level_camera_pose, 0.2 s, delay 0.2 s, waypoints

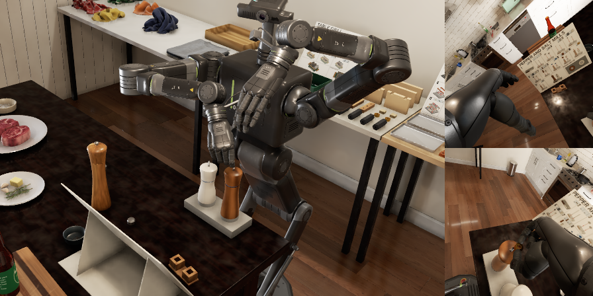R 82 817 1250, 25 97 2, 6 0 -100, 6, tips 18 31 106, 19 59 108, 7 44 67, -10 41 60, -21 40 54. L 113 566 1083, 0 100 0, 68 0 73, 96, tips 15 12 123, 21 -106 124, 4 -106 125, -13 -107 122, -28 -104 102. Base. Camera 1056, 3 52 85, 100 -7 0
R520704562525597502506500400006t500500500i500500500m500500500r500500500l500500500 L528641521500600500568500573096t500500500i500500500m500500500r500500500l500500500 B500500500

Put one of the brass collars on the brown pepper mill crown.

R522708562525597502507500400003t500502499i501496498m500500499r500501499
